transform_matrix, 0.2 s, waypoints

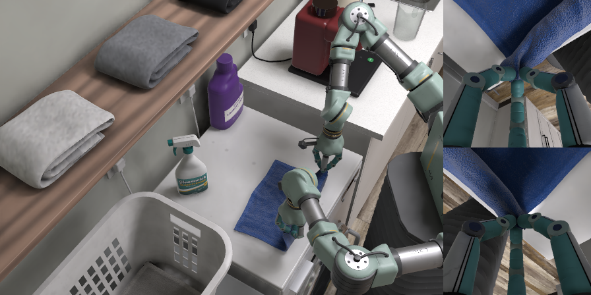R 369 -204 952, 6 10 -99, -34 -93 -11, 4, tips 0 -10 146, 9 4 145, -9 4 146. L 499 29 952, 2 0 -100, -64 -76 -1, 5, tips 0 12 145, 10 -5 144, -8 -4 144. Camera 677 857 2325, 1 -65 -76, -100 2 -4
right matrix: 0.937 -0.344 0.061 0.369 -0.349 -0.932 0.095 -0.204 0.024 -0.110 -0.994 0.952; gripper: 0.004; thumb: 0.000 -0.010 0.146; index: 0.009 0.004 0.145; middle: -0.009 0.004 0.146
left matrix: 0.765 -0.644 0.019 0.499 -0.644 -0.765 -0.001 0.029 0.015 -0.011 -1.000 0.952; gripper: 0.005; thumb: 0.000 0.012 0.145; index: 0.010 -0.005 0.144; middle: -0.008 -0.004 0.144

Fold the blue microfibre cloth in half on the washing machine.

right matrix: 0.936 -0.343 0.075 0.403 -0.349 -0.933 0.088 -0.227 0.039 -0.109 -0.993 0.945; gripper: 0.000; thumb: 0.000 0.001 0.139; index: -0.005 -0.003 0.136; middle: 0.007 -0.003 0.136
left matrix: 0.764 -0.644 0.024 0.534 -0.644 -0.765 0.001 0.013 0.017 -0.016 -1.000 0.944; gripper: 0.000; thumb: 0.000 0.001 0.140; index: -0.004 0.002 0.136; middle: 0.003 0.002 0.136
